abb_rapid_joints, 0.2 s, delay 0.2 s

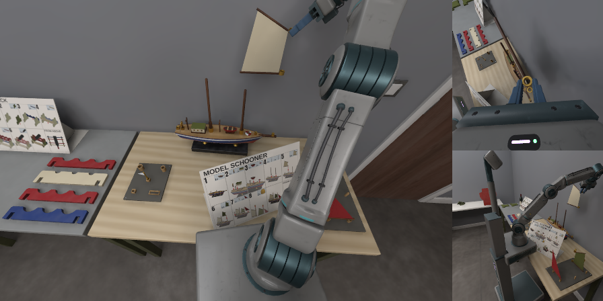R joints 32 35 4 39 38 99 106, 638 -171 598, 37 52 -77, 81 -58 -1, 19. Torso joints 595. Base. Head -7 51. Camera -1 140 801, 62 -8 -78, -13 -99 0
MoveAbsJ [31.9,34.8,4.3,39.0,37.6,98.5,105.8], vmax, fine, tool0;
g_MoveTo 18.6;
Set_torso [594.9];
Set_base [0.0,0.0,0.0];
Set_head [-7.4,50.9];

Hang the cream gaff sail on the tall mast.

MoveAbsJ [21.5,32.8,4.3,42.5,35.4,90.6,113.2], vmax, fine, tool0;
g_MoveTo 0.0;
Set_base [0.1,0.0,0.0];
Set_head [-7.4,50.8];
